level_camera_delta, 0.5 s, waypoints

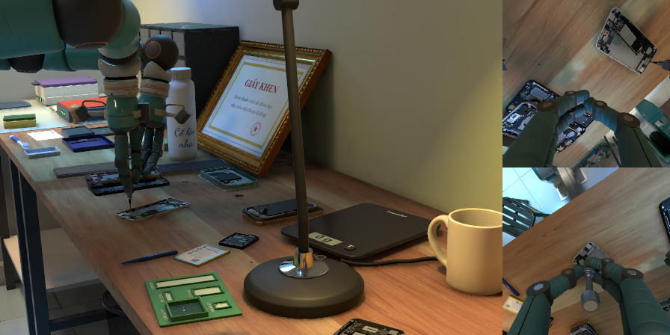R -227 315 1190, 0 100 0, 1 0 100, 4, tips 0 -11 144, 12 10 146, -12 11 146. L -230 338 1341, -20 95 -24, -34 -29 -89, 0, tips 0 5 145, 12 -3 147, -12 -5 146. Base. Camera 391, -1 25 97, 100 2 0

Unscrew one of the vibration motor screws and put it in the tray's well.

R499500500500521500496t500520489i500484492m500481491 L500501500t500498500i500502499m500501499 B500500500
